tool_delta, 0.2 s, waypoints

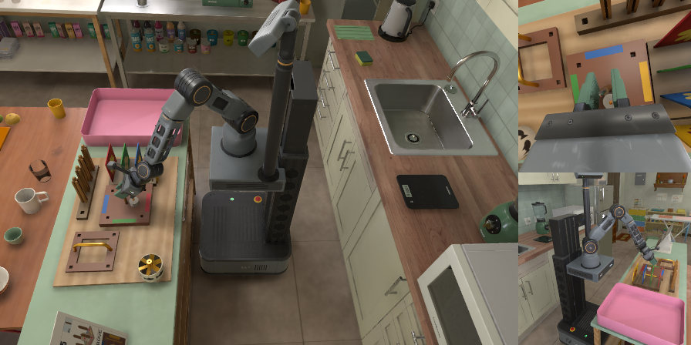R -438 1223 857, -68 73 -4, -6 0 100, 22. Base. Camera 1336, 6 78 62, 100 -7 0

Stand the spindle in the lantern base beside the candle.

R500500500500500500504 B500500500
